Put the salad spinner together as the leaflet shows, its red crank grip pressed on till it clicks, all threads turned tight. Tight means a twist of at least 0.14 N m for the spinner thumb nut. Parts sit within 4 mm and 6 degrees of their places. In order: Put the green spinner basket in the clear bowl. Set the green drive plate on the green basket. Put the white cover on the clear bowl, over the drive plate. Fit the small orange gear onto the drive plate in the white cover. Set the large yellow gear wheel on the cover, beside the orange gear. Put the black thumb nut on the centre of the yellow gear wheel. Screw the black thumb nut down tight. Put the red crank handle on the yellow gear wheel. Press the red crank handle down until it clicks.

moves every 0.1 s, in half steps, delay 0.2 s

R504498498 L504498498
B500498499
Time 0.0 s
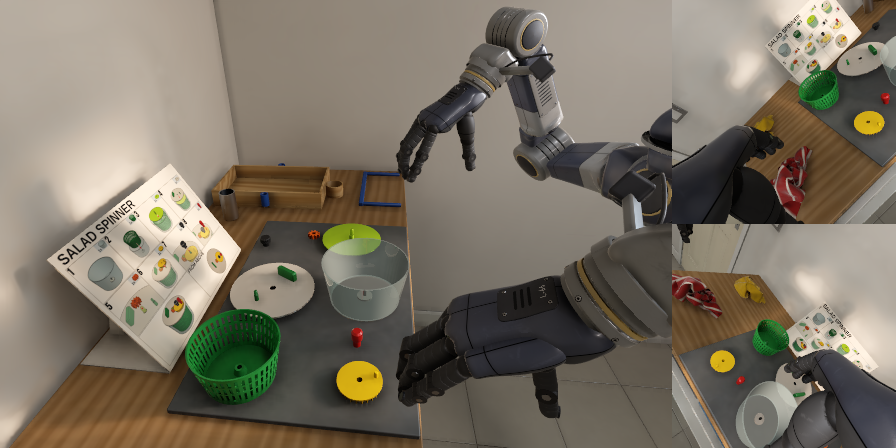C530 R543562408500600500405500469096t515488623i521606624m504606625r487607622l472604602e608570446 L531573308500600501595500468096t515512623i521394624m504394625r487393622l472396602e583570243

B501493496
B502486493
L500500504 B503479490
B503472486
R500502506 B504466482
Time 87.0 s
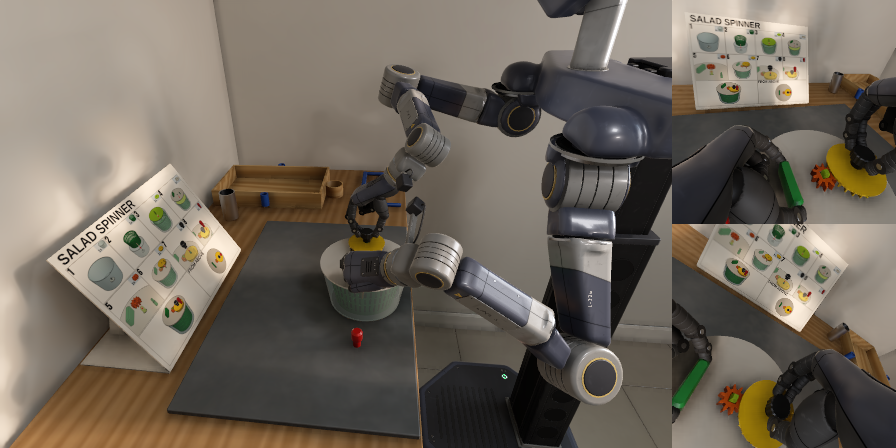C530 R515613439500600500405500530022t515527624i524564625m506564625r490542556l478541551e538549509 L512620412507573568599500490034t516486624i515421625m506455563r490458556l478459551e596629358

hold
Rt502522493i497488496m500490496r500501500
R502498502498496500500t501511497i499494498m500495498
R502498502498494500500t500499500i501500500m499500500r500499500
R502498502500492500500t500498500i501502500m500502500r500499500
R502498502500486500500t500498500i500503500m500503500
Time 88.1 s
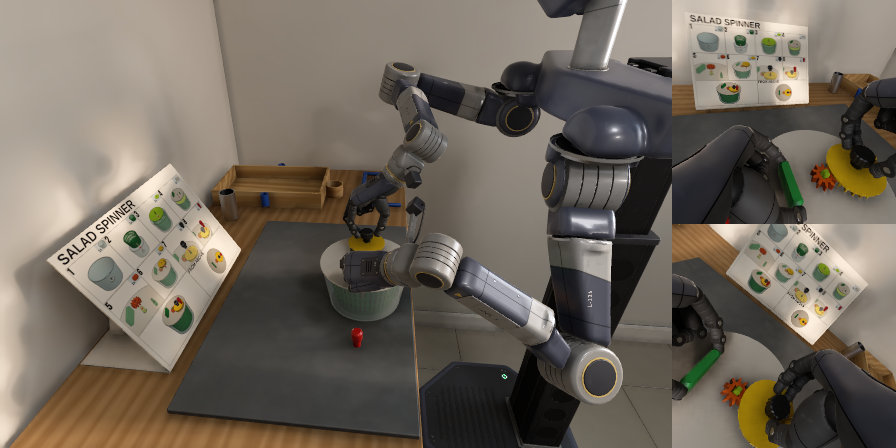C530 R515613440500600500400500503029t516524624i525568625m506567625r490542556l478541551e540548517 L512620412507573568599501490034t516486624i515421625m506455563r490458556l478459551e596629358

R504498500498412500500m501501500r500499504
R502498500498418500500r500500503e520526550
R502498500498424500500r500500502l500500503
R500498500498426500500r500500502
R502500500500426500500r500500502l500500503e498548506
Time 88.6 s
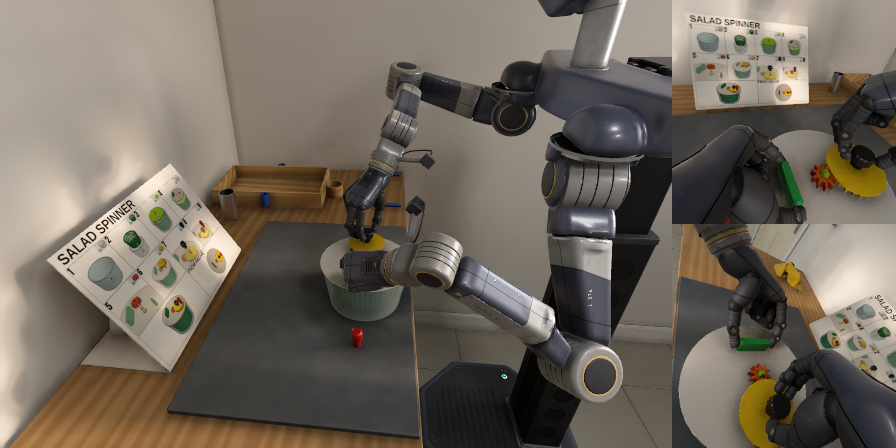C530 R515613440501600501432501426030t516524624i524569625m506569625r490540562l479539556e546552536 L512620413507573568599501490034t516486624i515421625m506455563r490458556l478459551e596629359

R502500500500424502500r500500502e491546489
R504498500500420502500r500500502
R504500500500412500500r500500502e478546456
R502500500500402500500
R502498500500392502500e467516413
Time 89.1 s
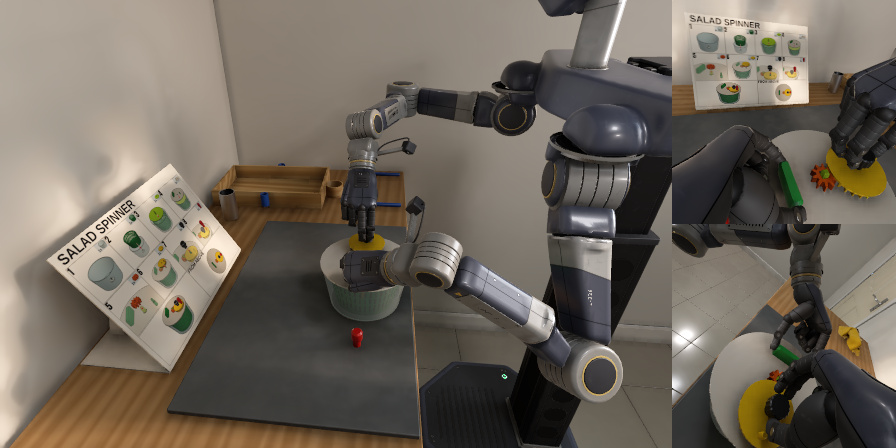C530 R515613440500600500496500400030t516524624i524569625m507569625r490540565l478539559e545565536 L512620413507573568599501490034t516487624i515421625m506455563r490458556l478459551e597628359

R504500500500390502500
R504498500500400500500e474488396
R504498500500416500500
R502498502500444502500
R502498502502474502500t499500500
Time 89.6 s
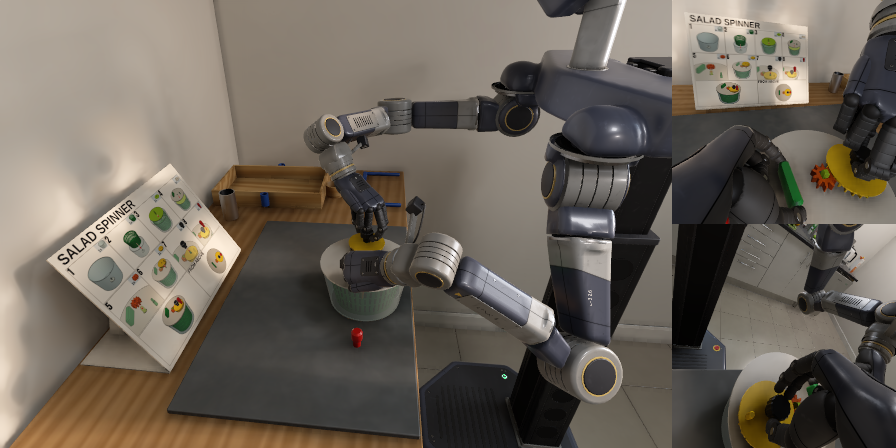C530 R515613439501600499583499445030t516524624i524569625m507569625r490540566l478539559e537568508 L512620413507573568599500490034t516487624i515421625m506455563r490458556l478459551e596629358

hold
hold
hold
hold
R502500502500504500500t500503500i500496500m500496500
R502500502500506500500t500504500i500495500m500495500
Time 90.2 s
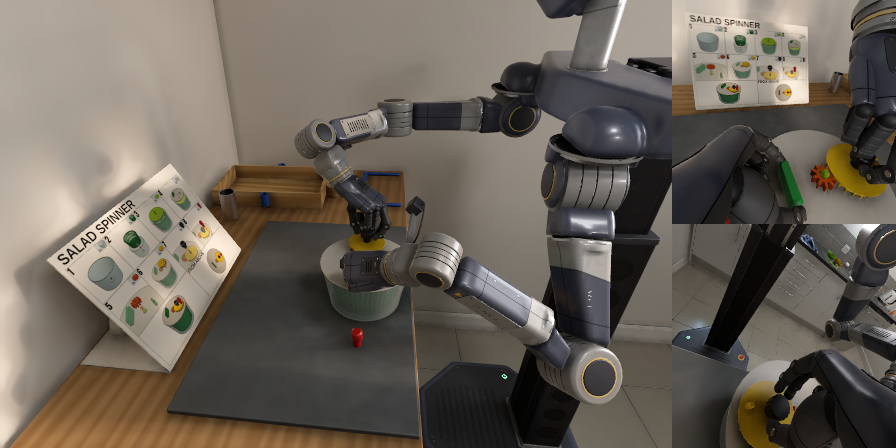C530 R515613439500600500592500461030t515524624i524569625m507569625r490540566l478539559e536567504 L512620413507573568599500490034t516487624i515421625m506455563r490458556l478459551e596629358

R502500502500508500500i500495500m500495500
R504498502500516500500t500499500i499500500m500498500
R502500502500538500500t501508498i499496498m499496498r500500499e505504541
R502500502500562500500t502518495i499492497m499492496r500500497l501500497
R502500504500584502500t503525492i499488496m499490495e519508590
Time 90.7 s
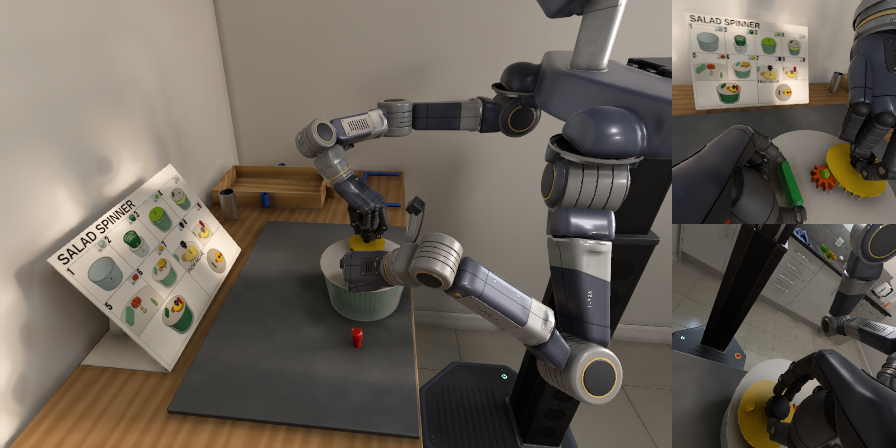C530 R515613439500600500589500454026t514525624i524566626m507566626r490540566l478539559e537568507 L512620413507573568599500490034t516486624i515421625m506455563r490458556l478459551e596629358

R502498502498600502500r500500497
R502498502498606500500t504522493i498489497m500490497r500500497l501501497e534492597
R502498500498604500500e532466579
R502498500500596500500r500500497e527438556
R502498500498586500500r500500497l500500498
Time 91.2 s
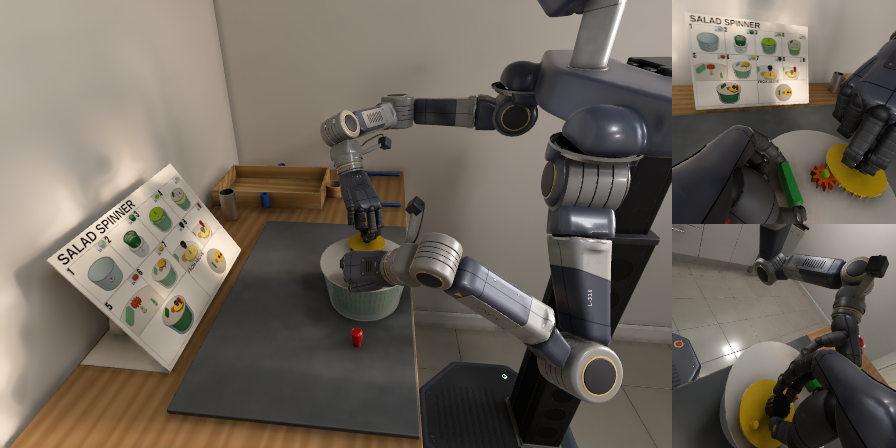C530 R515613440500600500530500404022t514528624i524565625m506565624r490540562l479539556e542568530 L512620413507573568599500490034t515486624i515421625m506455563r490458556l478459551e597629359

R502498500498578500500e517424515
R502498500498574500500r500501497l500500498
R502500500500570500500e503438482
R504500500500570498500e492482477
R502500500500578498500t504522493r499501499l500501499e478530472
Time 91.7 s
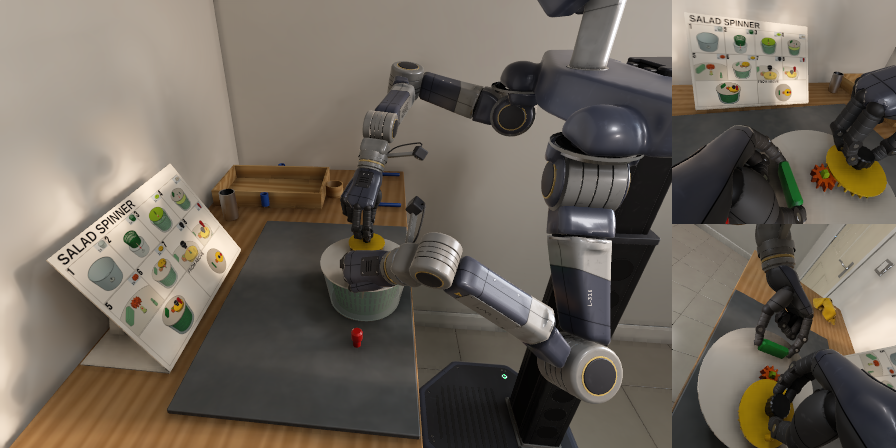C530 R515613440500600500453500412022t514528624i524565625m506564625r490540558l479540553e547549537 L512620413507573568599500490034t515486624i515421625m506455563r490458556l478459551e596629359

R500500500500588500500e468546455
R500500500500596500500
R500500500500604500500i498489497r500502499l500501499
R502498500500600500500e474492402
R502500500502584500500e483486412
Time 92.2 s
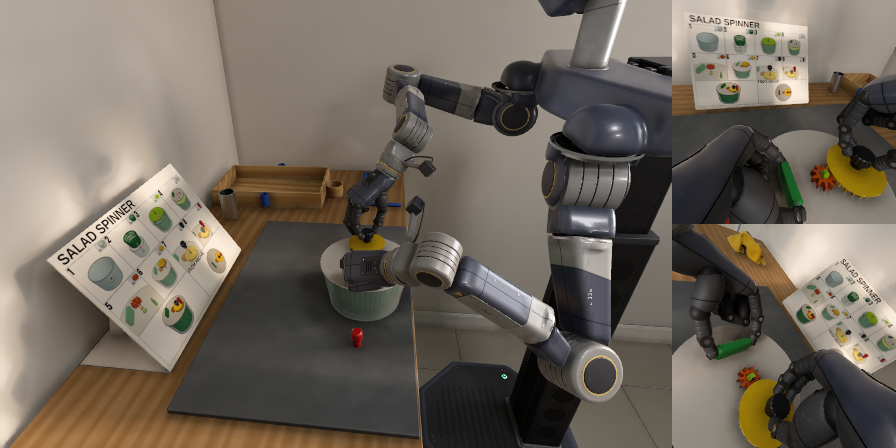C530 R515613440501600500405500468022t514528624i524565625m506564625r490541556l478541551e542551527 L512620413507573568599500490034t515486624i515421625m506455563r490458556l478459551e596628359

R502498502502558500500
R502498502502528500500 Lt499479497r500499499
hold
hold
hold
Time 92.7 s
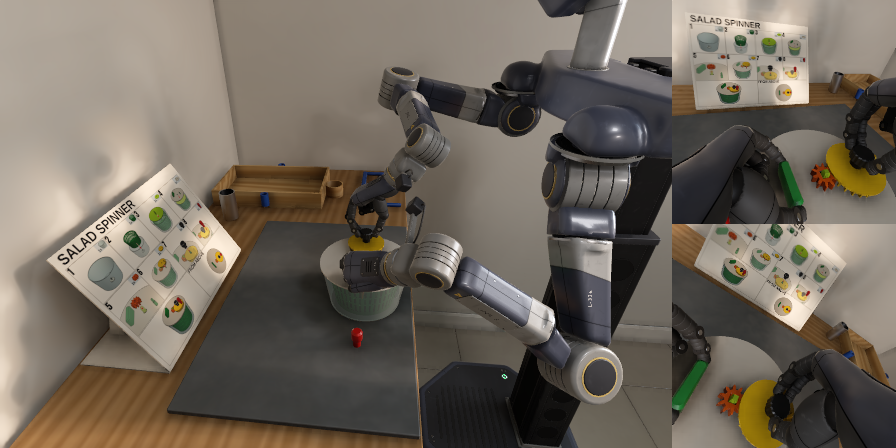C530 R515613439499600500405499531022t514528624i524565625m506564625r490543556l478542550e538550509 L512620412507573568599501490034t516486624i515421625m506455563r490458556l478459551e596629359

R502498502500498500500t503511497i499494498m500495498
R502498502500494500500t499500500i500499500m500499500
R502498502498492500500t500499500i500502500m500502500e503492512
R504500502498486500500t500498500i500503500m500503500
R504500502500464500500t500498500i500503500m500503500
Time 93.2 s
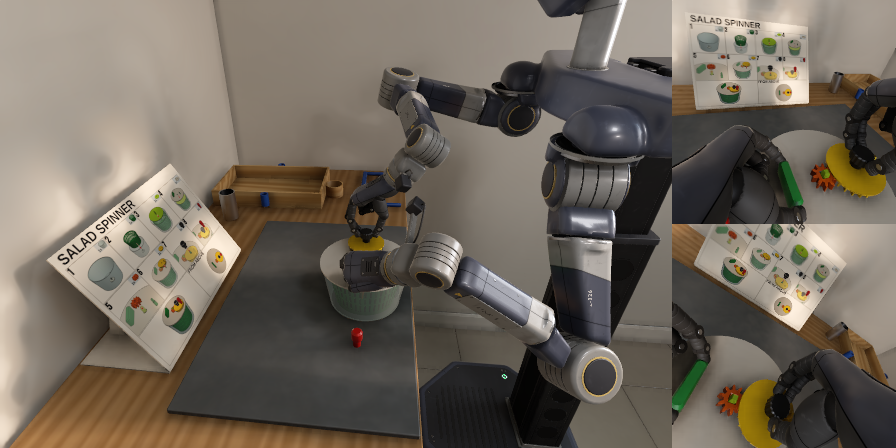C530 R514613440500600500404500529023t514527624i524565625m506564625r490543556l478542550e538550509 L512620413507573568599500490034t515486625i515421625m506455563r490457556l478459551e596629359

R502500500500440500500
R502498502500416500500m500501500e521502582
R502498502500400500500m500502500r500498504l500499503
R502498502500402500500t501500500r500499504e531504583
R504500500498412500500i499501500r500498507l501498506e527504560
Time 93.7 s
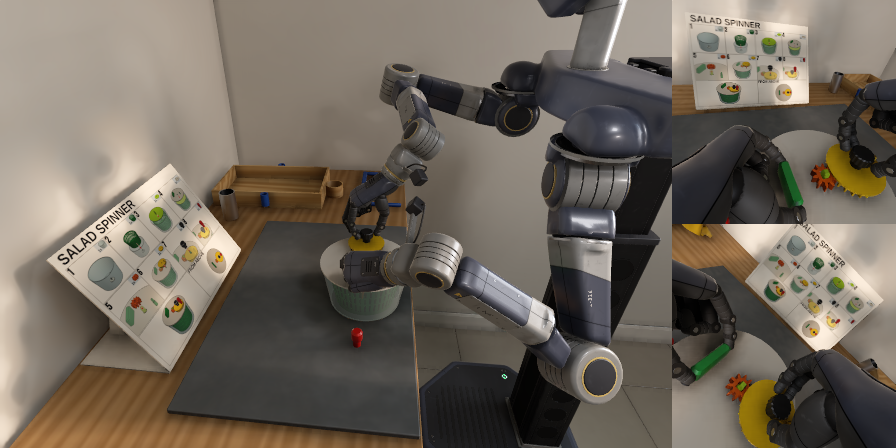C530 R515614440500600500401500486029t514524624i524568625m506568625r490543556l478542550e541549522 L512620413507573568599500490034t515487625i515421625m506455563r490457556l478459551e596629358

R502498500498420500500r500500504l500499503
R502498500498424500500r500500504
R500498500498426500500r500500502l500500502
R502498500500424500500r500500502e498552506
R502500500500422502500e493546491
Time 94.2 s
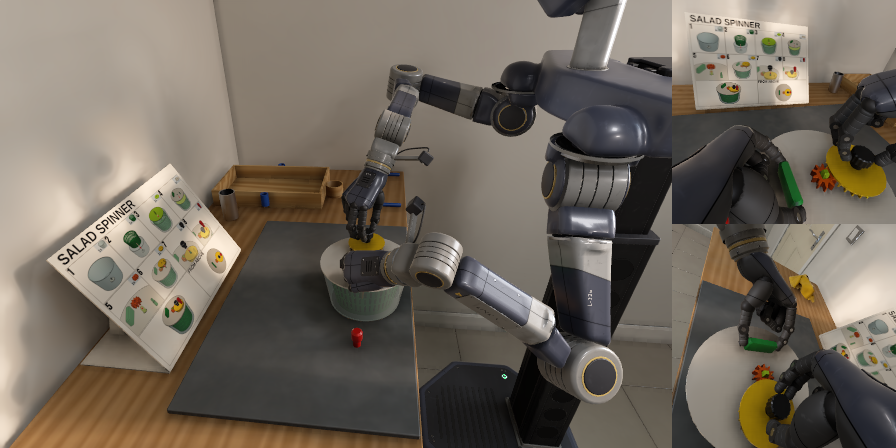C530 R515613440500600500443500418031t515524624i523569625m506569625r490541563l478540556e546554538 L512620413507573568599500490034t515486625i515421625m506455563r490457556l478459551e596629359

R502500500500422502500r500499501l501500502
R504500500500414500500r500499501
R504500500500400500500r500499501e470532431
R502500500500392502500l500499501
R502498500500390502500
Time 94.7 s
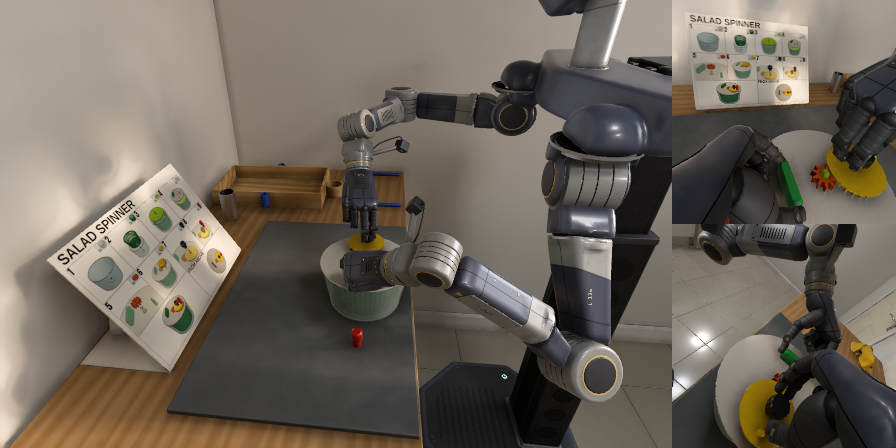C530 R515613440500600500513500401031t515524624i523569625m506569625r490540565l479540559e543568533 L512620413507573568599500490034t515487625i515421625m506455563r490457556l478459551e597628359

R504498500500400500500e474486396
R504498500500416500500
R502498502502444502500
R502498502502476502500
hold
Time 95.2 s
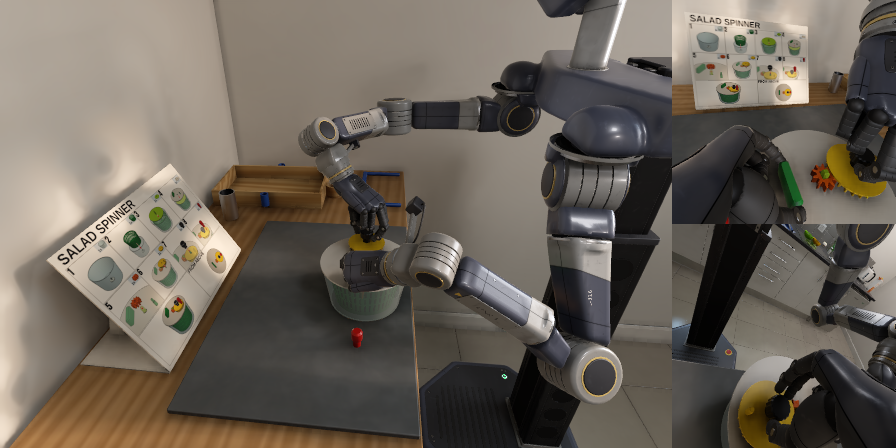C530 R515613439501600499590499456031t515524624i523569625m506569625r490540566l478539560e536567505 L512620413507573568599500490034t515487625i515421625m506455563r490457556l478459551e596629359

R502500504500500500500
hold
hold
R504500500500502500500t500504500i500495500m500495500
R504500502500506502500
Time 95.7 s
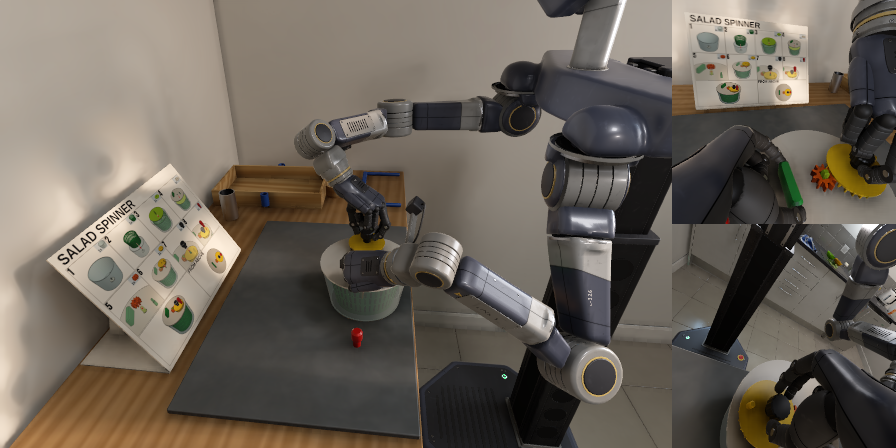C530 R515613439501600500592499461031t515524624i523569625m506569625r490540566l478539560e536567504 L512620413507573568599500490034t515487625i515421625m506455563r490457556l478459551e596629358

R504498502500510502500t500504500i500495500m500495500
R504498502500516500500t500499500i500499500m500495500
R502498502500536500500t501508498i500496499m500496498r500500499l500501499
R502500502500560500500t503518495i499492497m500493496r500500497l501500497e509506563
R502500502500586500500t504526492i498489496m499490495
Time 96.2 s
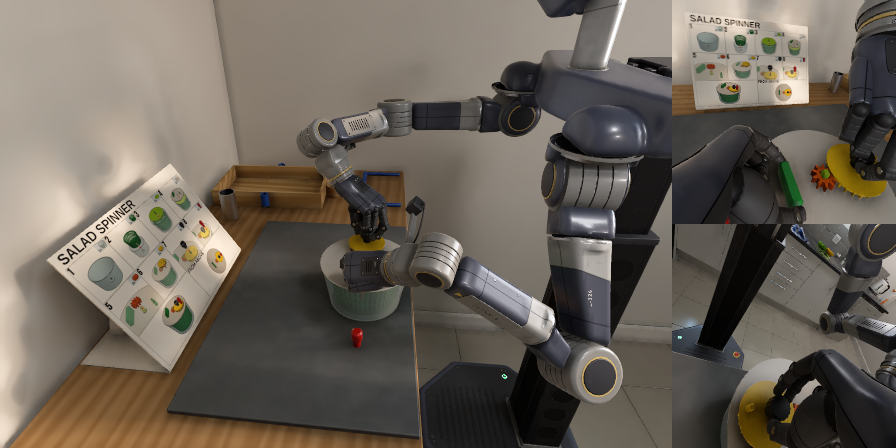C530 R515613439500600500587500451025t514525624i524565626m506564626r490540566l478539560e537568507 L512620413507573568599500490034t515487625i515421625m506455563r490457556l478459551e596629359

R502498502500602500500r500500497l501501497e530502603
R502498502498606500500i498489497r500500497l501501497
R502498502498604502500t503523493m500490496e532468579
R502498500498594502500i499488497r500500497l500500498e529440561
R502498500498584500500
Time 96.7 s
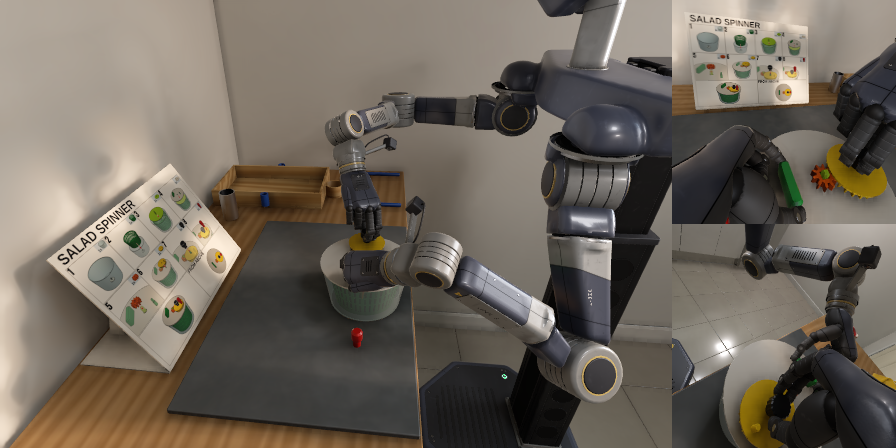C530 R515613439500600500511500401022t515528624i523565625m505564625r490540561l479540555e544566534 L512620413507573568599500490034t515487625i515421625m506455563r490457556l478459551e596629358

R502498500498580498500r500501497l500500498
R502498500500576500500e511414493
R502498500500570500500e503434482
R502500500500570498500r499501498l500501499e492484479
R502500500500578500500e478532474
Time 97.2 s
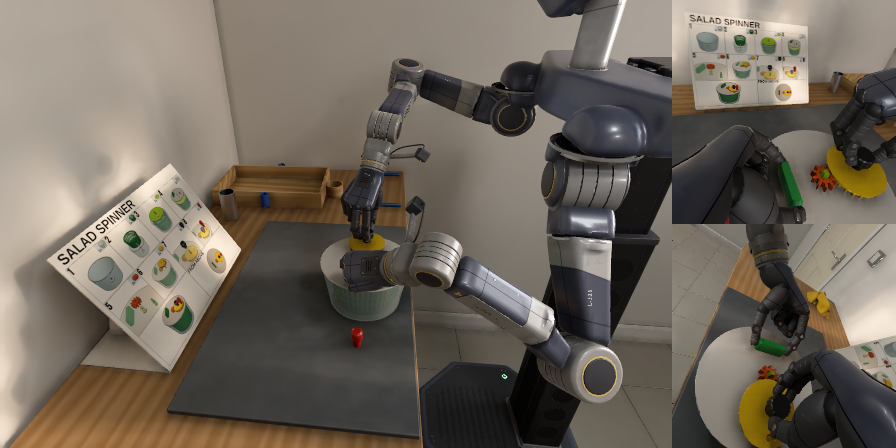C530 R515613440500600500447500415022t514528624i524565625m506564625r490541558l479540553e547549537 L512620413507573568599500490034t515486625i515421625m506455563r490457556l478459551e596629358

R500498502500588500500e469546457
R500498502500596500500t504522493i497488496r500502499l500501499
R500500500500604500500
R502498500500600502500e472496403
R502498500500584500500e483486414
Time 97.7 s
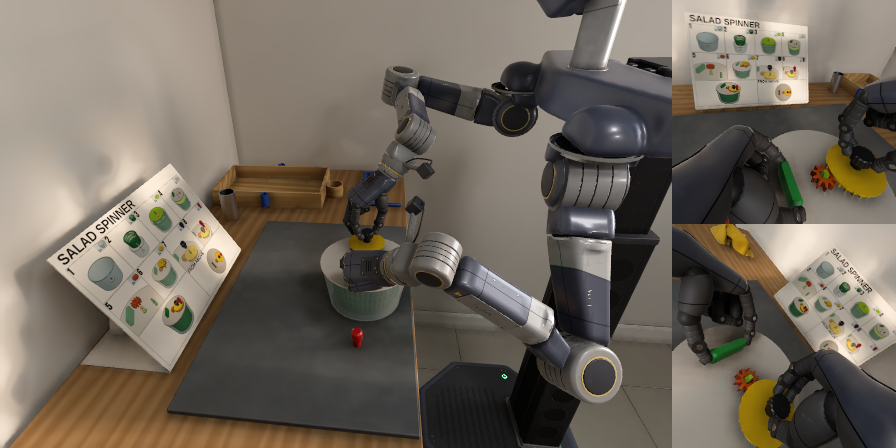C530 R515613440501600500402501478022t515528624i524565625m506564625r490542556l478541551e542552527 L512620413507573568599500490034t515486625i515421625m506455563r490457556l478459551e596629358

R502498502502556500500
R502498502502526500500
hold
hold
R504498502500496500500t502517495i499491497m500492497
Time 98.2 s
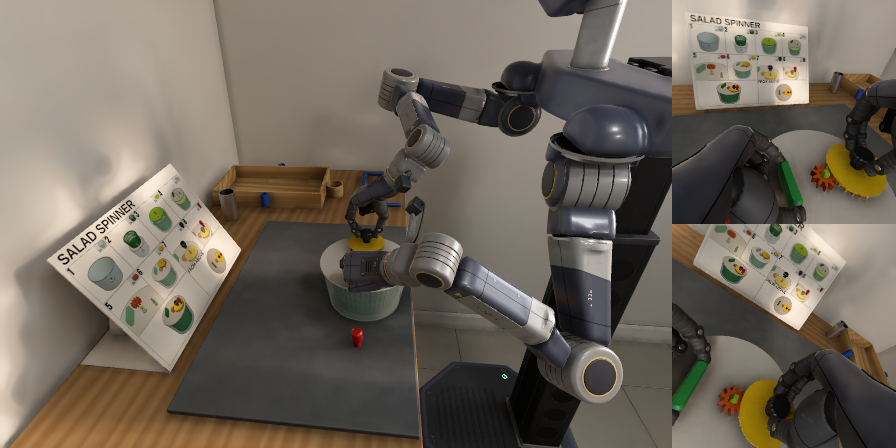C530 R515614439500600500405500531022t515528624i523565625m506564625r490543556l478542551e538551509 L512620413507573568599500490034t515486625i515421625m506455563r490457556l478459551e596629359

R502498502500494500500t501506499i500497499m500497499
R502498502500492500500t500499500i500501500m500501500
R502498502500488500500t499498500i500502500m500502500e503492512
R502498502500466500500t499497500i499503500m500504500
R502500500500438500500e513496561
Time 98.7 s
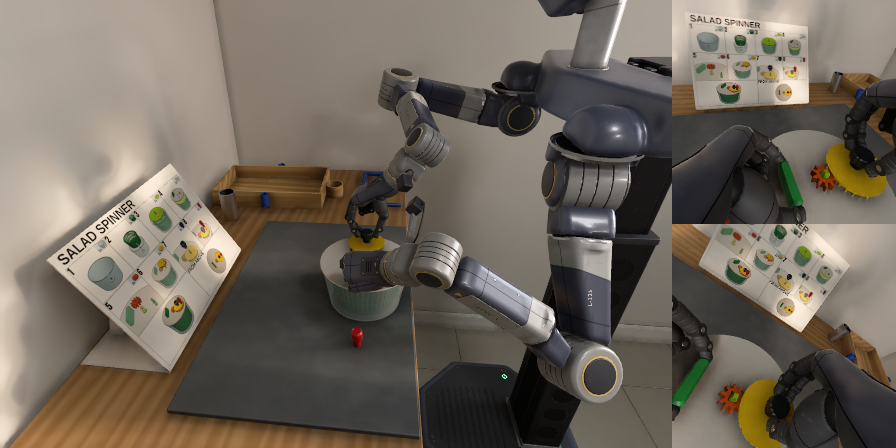C530 R515613440500600500403500526025t515526624i524566625m506565625r490543556l478542551e538551510 L512620413507573568599500490034t515486625i515421625m506455563r490457556l478459551e596629359

R504500502498414500500i500502500
R504500502498400500500e528514595
R502498502498404500500r500499504l500499503e531502581
R502498500500412500500m500501500
R502498500498418500500r500498507l501498506e520522548
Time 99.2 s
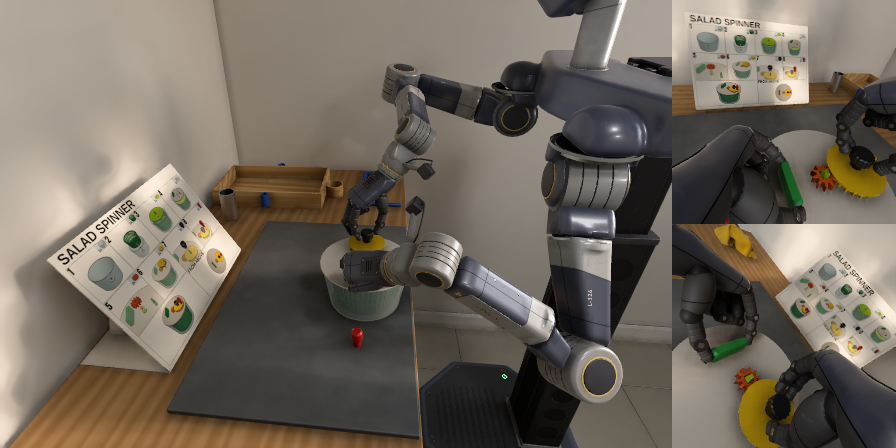C530 R515614440500600500409501458030t515524624i523569625m506568625r490543556l478542551e542551527 L512620413507573568599500490034t515487625i515421625m506455563r490457556l478459551e596629358

R502498500498422500500t500501500l500499503
R502498500498424502500r500501503l500500503
R502500500498422500500r500500502l500500502 Lt501479496
R502500500500420500500r500500502e489554489
R502500500500418502500r500499503e484538473
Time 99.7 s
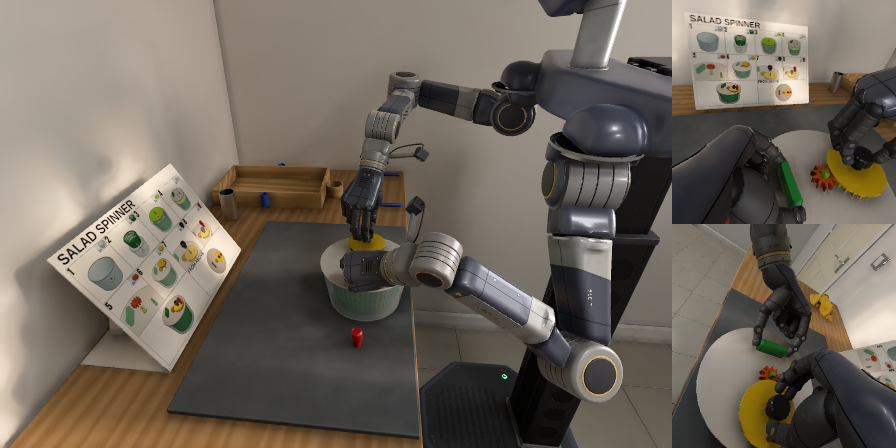C530 R515613439500600500462500408030t515524624i523569625m506569625r490542563l478540557e546557538 L512620413507573568599500490034t515486625i515421625m506455563r490457556l478459551e596629359

R502498500500408502500r500499501l501500501
R504498500500398500500r500499501e470532429
R504500500500392500500
R504500500500390502500l500499501e467494393
R504500500500402500500
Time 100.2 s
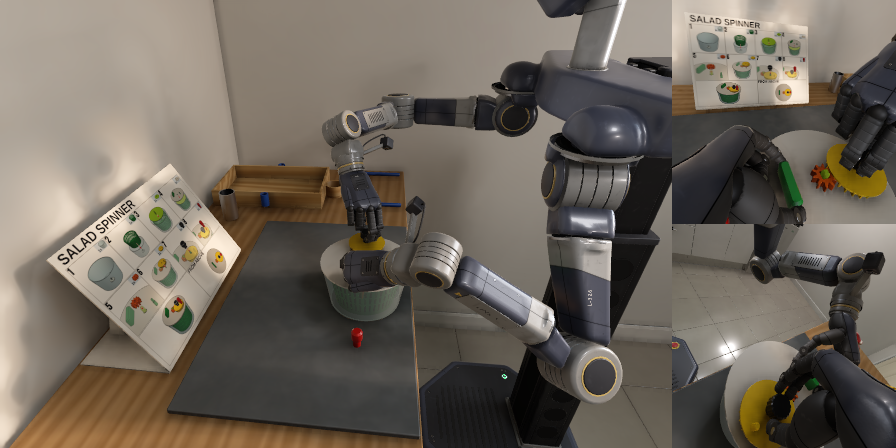C530 R515613440500600500544500410030t515524624i523569625m506569625r490540566l479540559e541569528 L512620413507573568599500490034t515487624i515421625m506455563r490457556l478459551e596629358

R502498500500420500500
R502498502500450502500
R502498502502480502500
hold
hold
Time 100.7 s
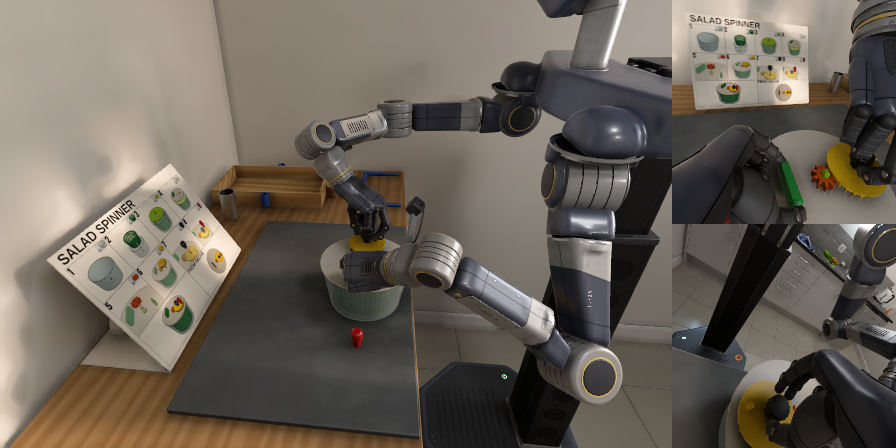C530 R515613439501600499592499460031t515524625i523569625m506569625r490540566l478539560e537568505 L512620413507573568599500490034t515487624i515421625m506455563r490457556l478459551e596629359

hold
hold
R504498502500504502500t500506500i500495500m501496500
R504498502500506502500
R502498502500508500500t500501500i500495500m500495500
R502498502500514500500i500500499m500495500
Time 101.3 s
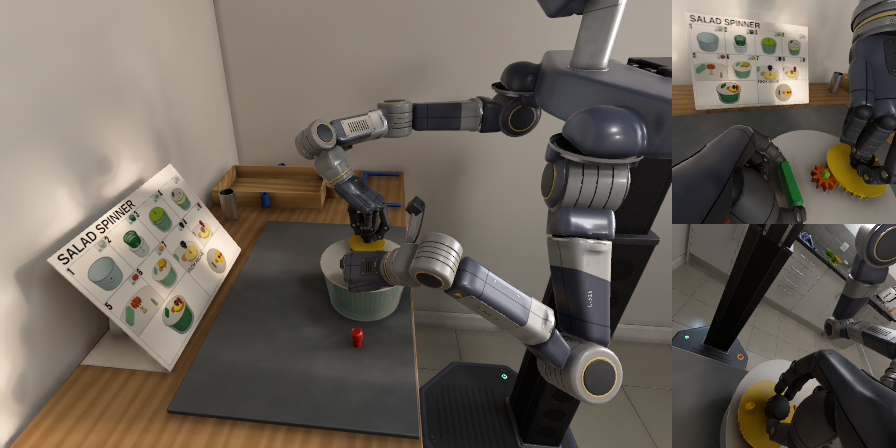C530 R515613439500600500591500459027t515526625i523567625m506567625r490540566l478539560e536568505 L512620413507573568599500490034t515487624i515421625m506455563r490457556l478459551e596629359

R502498502500536500500t501508498i500497499m500498499e505504539
R502500502500562500500t502518495i499493498m500495497r500500498l501501498
R502500504500586500500t503526492i499489497m499492496r500500497e519508590
R502498504500602500500t504526492i498488497m499489496r500500497l501500497
R504498502498606500500t504522493i498489497m499490496r500500497l501500497e532492595
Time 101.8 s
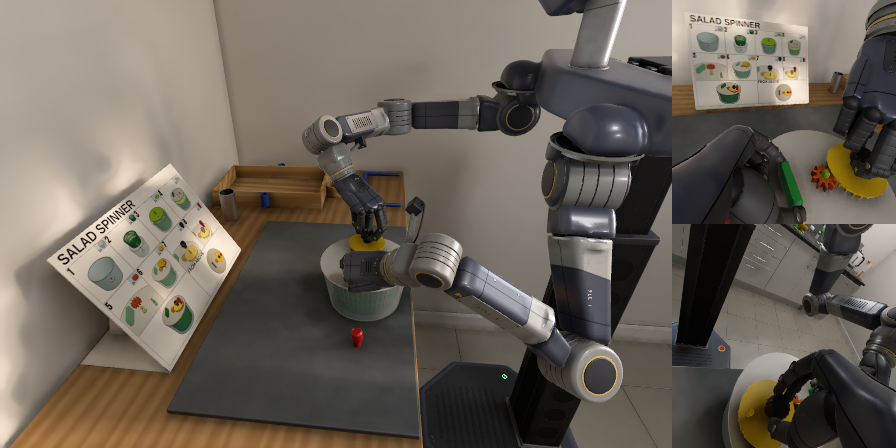C530 R515613439500600501571500430023t514527624i524565625m507565625r490540565l479539559e537569514 L512620413507573568599500490034t515487624i515421625m506455563r490457556l478459551e597628359

R502498500498604502500t505524492i498487496m500489496r500500497e533466583
R502498500498594502500r500500497l500500498e529440561
R502498500498584500500t504518495i499490497m500492497r500500497l500500498
R502498500500580500500t503517495m499493497l500500498
R502498500500576500500r500501497l500501498e510416495
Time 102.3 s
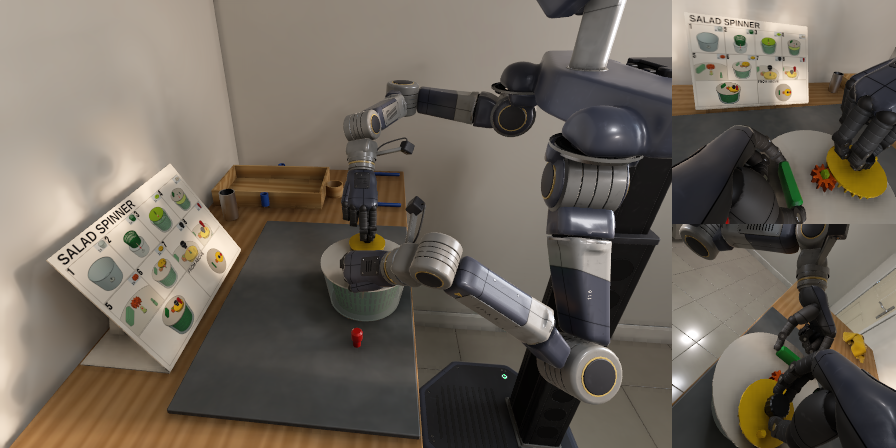C530 R515613440500600500479500402022t514528624i524565625m507565625r490540560l479539555e546558538 L512620413507573568599500490033t515486624i515421625m506455563r490457556l478459551e596629358

R502500500498570500500i498491498l500501498e503436482
R502500500498570498500e492484477
R502500500500578498500t504519494i498490497r499501499l500501499e478532474
R500500500500588500500t504521493i498488496m500492497l500501499e468550455
R500500500500596500500t505523492i498487496m500491497r500501499
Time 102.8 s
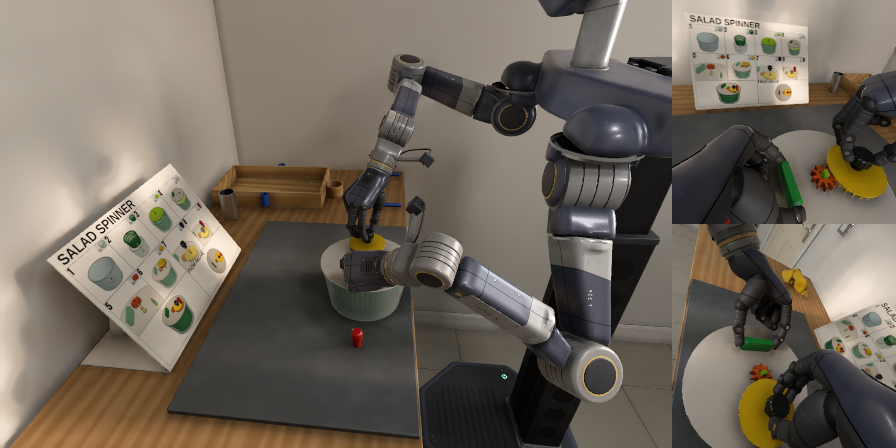C530 R515613440501600500427500432022t514528624i524566626m506564624r490541557l479540552e547546535 L512620413507573568599501490033t515486624i515421625m506455563r490457556l478459551e596629359

R502498500500604500500t505525491r500502499
R502498500502600500500e472494401
R502500500502584500500i497487496m500491496e481488408
R502498502502558500500
R502498502502528500500e496494470
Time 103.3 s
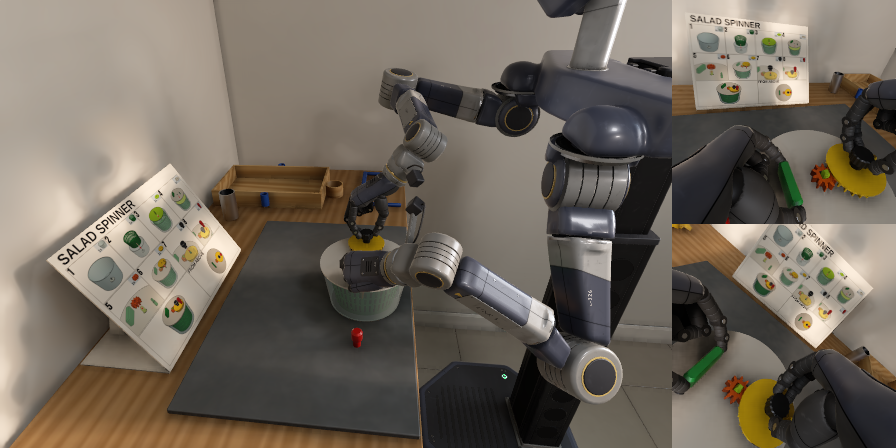C530 R515614440500600499401500513021t514529624i525565625m506564625r490543556l478541551e539552517 L512620412507573568599500490033t515486624i515421625m506455563r490457556l478459551e596629358

hold
Rt505517495i498490497m501494498
hold
Rt502509498i499495499m500497499
R504498500500496500500t499501500i500499500m499500500
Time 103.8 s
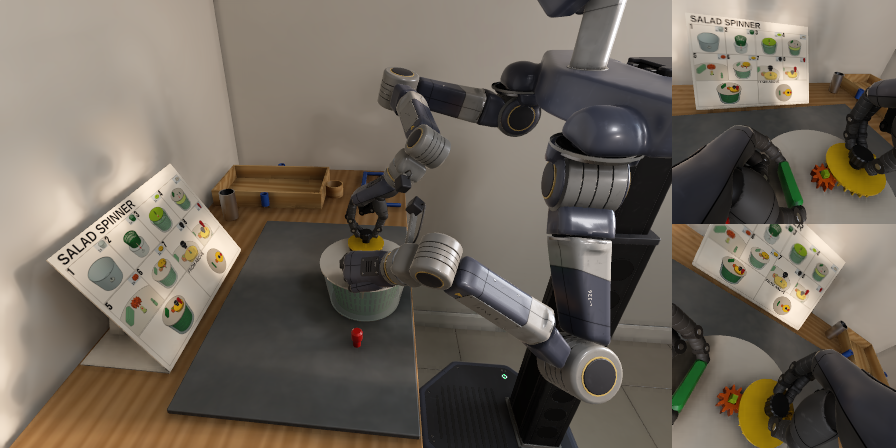C530 R515613440500600500405499531022t514528624i524566625m506564625r490543556l478541551e538550509 L512620413506573568599501490033t516486624i515421625m506455563r490457556l478459551e596629359

R504498502498492500500t499499500i500501500m499501500
R502500502498492500500t500498500i500503500m500503500
R502500502500478500500t500498500i500503500m500503500
R502500502502452500500e508496545
R502500502500426500500
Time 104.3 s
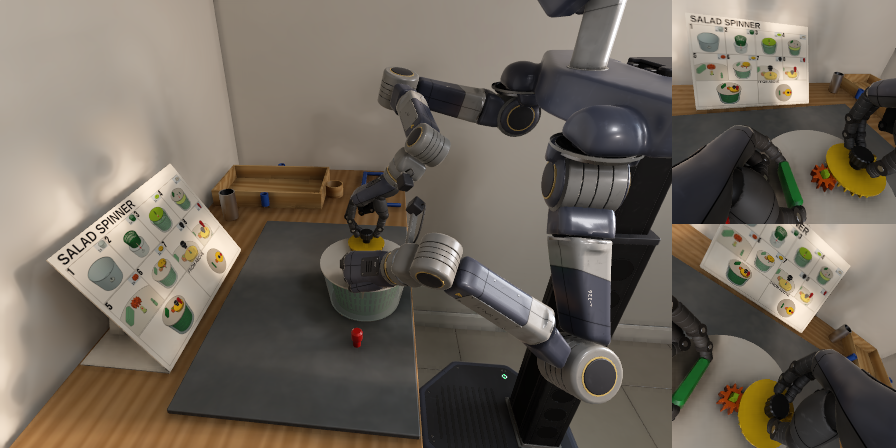C530 R515613440500600500403500525027t514525625i524568626m505567625r490543556l478541551e538550510 L512620412507573568599501490033t515486624i515421625m506455563r490457556l478459551e596629359

R504498502500406498500t500499500r500498502l500499502e526504596
R504498502500400500500m501501500r500498504l500499504e531506589
R502498502498408500500t501499500r500499504l500499503e530504573
R502498500498416500500t501500500r500500502
R502498500498420500500r500501504l500500502
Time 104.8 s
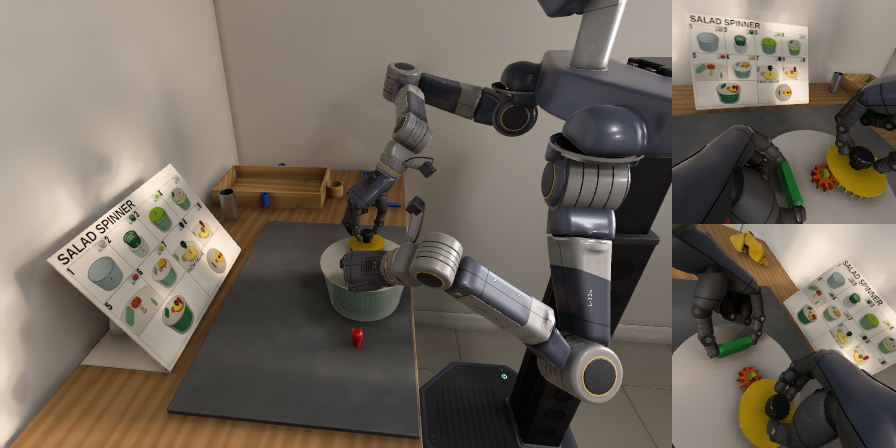C530 R515614440500600501413501451030t514524625i524570626m506568625r490541559l478540554e543550529 L512620413507573568599501490034t515486624i515421625m506455563r490457556l478459551e596629359

R502498500498422500500r500500504
R500498500498424500500
R502500500500420502500r500500502l500500502e494548496 Le498500498
R502500500500416502500r500500502e486544477
R502498500500412500500
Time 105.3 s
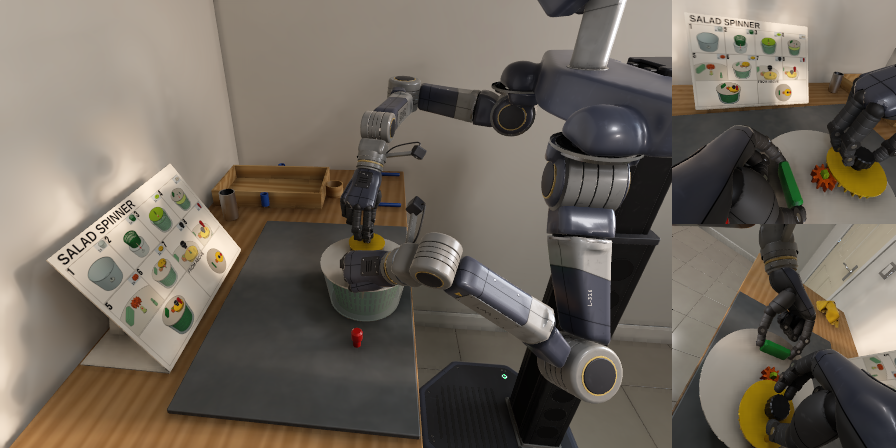C530 R515613439501600500469500405030t515524625i524570626m506569625r490541564l478540556e546560538 L512620413507573568599500490034t515486624i515421625m506455563r490457556l478459551e596629359

R504500500500400500500r500499501l501500501e469536433
R504500500500392500500l501499502
R504498500500390502500l501500501e466500399
R504500500500396502500l500499501
R502498500500414500500
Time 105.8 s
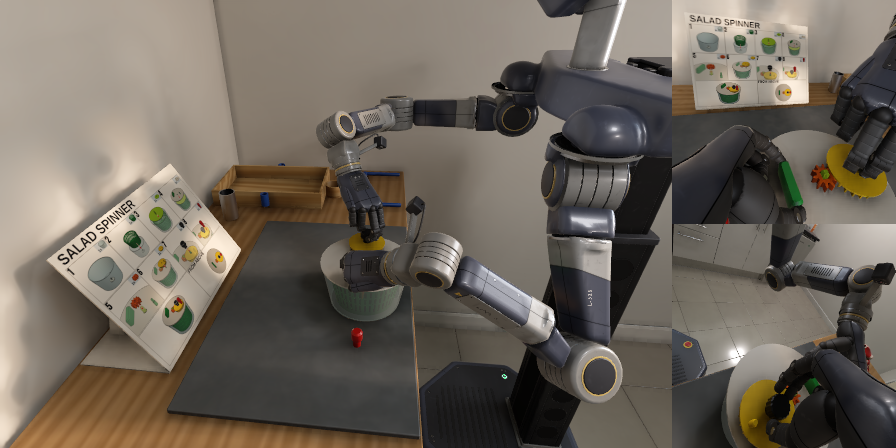C530 R515613440501600500556500417030t515524625i524570626m506569625r490540566l479540559e540570525 L512620413507573568599500490034t515487624i515421625m506455563r490457556l478459551e596629359

R502498502500438500500e488484425
R502498502502468502500
hold
R504500504
hold
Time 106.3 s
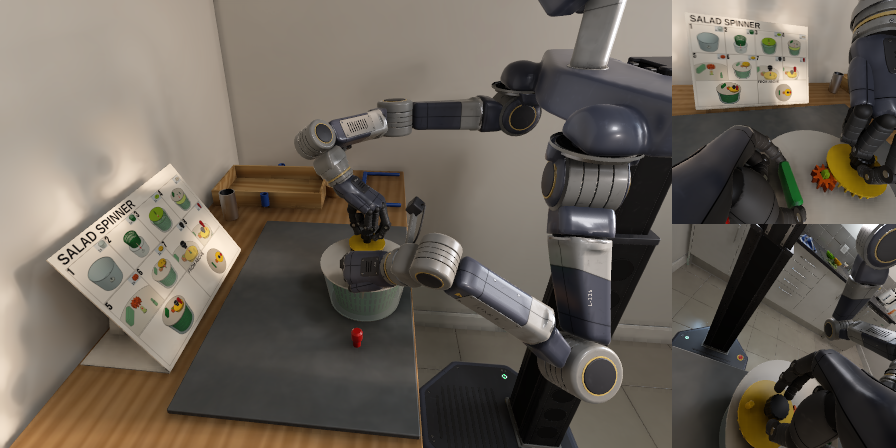C530 R515613439500600500592500461030t515524625i524570626m506569625r490540566l478539560e536567504 L512620413507573568599501490034t515486624i515421625m506455563r490457556l478459551e597629359

hold
R502500500500504500500t500506500i500493500m500495500
R502500500500506500500
R502500502500508500500t500501499i500493499m500495500
R504500502500514500500t501509498i499495499m500497499
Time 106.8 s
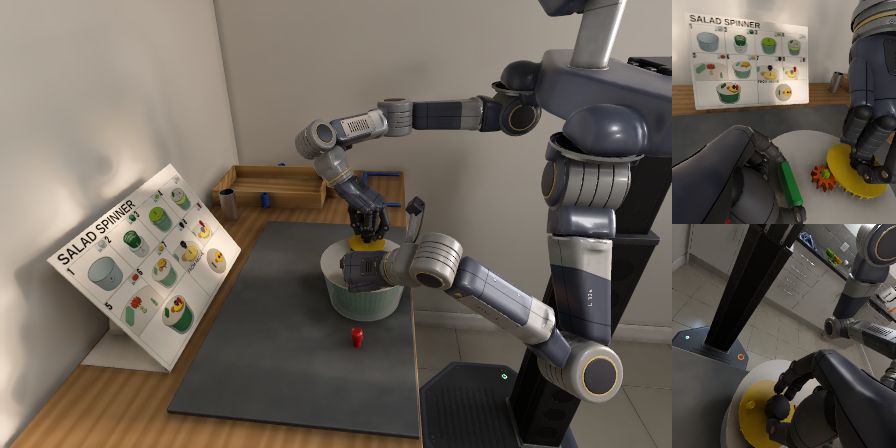C530 R515613439500600500591500459026t515526625i524567626m506567625r490540566l478539560e536567505 L512620412507573568599500490034t515486624i515421625m506455563r490457556l478459551e597629359

R502500502500534500500t503527491i498487496m499489495r500500498l501500498
R502500502500556500500t505542481i497480492m499482491r500500497
R502498502498576502500t507545477i496477490m499480490l501501497e517506586
R502498502498590502500i495477490m499480490r500500497
R502498500500598500500r500500497l501500498
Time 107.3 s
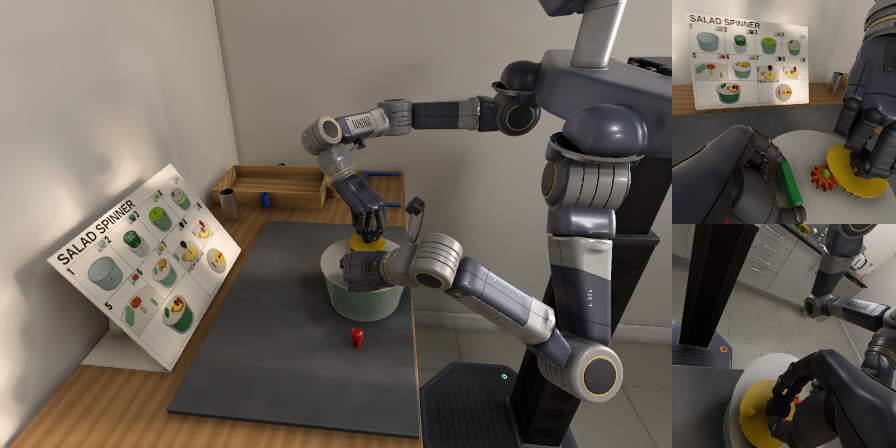C530 R515614439500600501573500432020t514529624i525563625m506564625r490540564l479539558e537569513 L512620412507573568599500490034t515486624i515421625m506455563r490457556l478459551e597629359

R500498500500598500500i497476490r500500497l500500498e530482577
R500498500498594500500r500500497l500500498
R502498500498590500500e524440546
R504498498498582500500i493476490r500501497l500501498e518416524
R502498498498574500500
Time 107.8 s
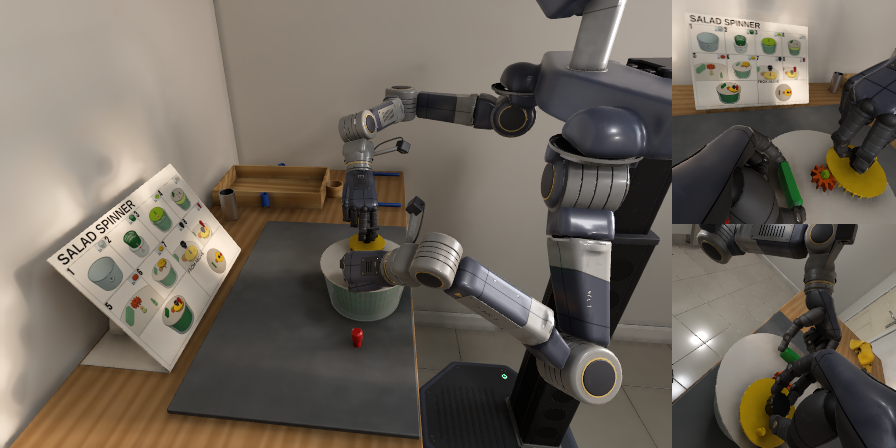C530 R514614440500600500494500400017t514530624i528563625m503562624r490540560l479540554e544566535 L512620413507573568599500490034t515486624i515421625m506455563r490457556l478459551e596629358

R502498498500572500500
R502498498500572500500t510541478i492475489r499501499l500501498e496462478
R502498498500574500500e484516479
R500498498500578500500e475528466
R500498500500588500500t511541478i492474488m503482491r500501499
